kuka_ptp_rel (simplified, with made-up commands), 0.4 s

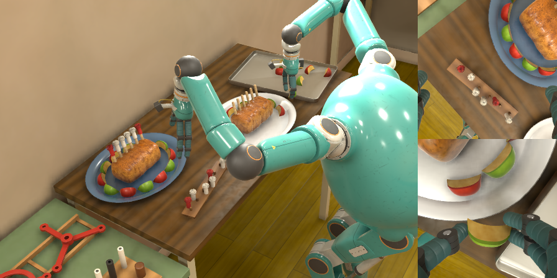R joints 135 77 -88 131 -69 83 -49, 381 -161 928, -1 -1 -100, 62 -78 0, 40, tips 0 -29 145, 12 25 146, -12 30 147. L joints 146 108 -85 102 -78 110 -15, 438 449 1090, 18 11 -98, 75 -66 7, 126, tips 0 75 145, 12 -74 147, -12 -74 147. Torso joints 366. Base. Camera -394 1415 2048, 47 -64 -61, -83 -56 -6

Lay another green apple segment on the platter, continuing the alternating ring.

R: PTP_REL {A1 1.28, A2 -17.36, A3 -1.29, A4 -3.06, A5 -2.57, A6 -5.32, A7 23.02}
R: GRIP(23.8)
R: SET_thumb({thumb_x 0.0, thumb_y 1.0, thumb_z 0.0})
R: SET_index({index_x 0.0, index_y -1.4, index_z 0.0})
R: SET_middle({middle_x 0.0, middle_y -1.0, middle_z -0.1})
L: PTP_REL {A1 0.15, A2 -0.13, A3 0.14, A4 -0.08, A5 0.02, A6 0.22, A7 0.09}
SET_torso({t1 -0.9})
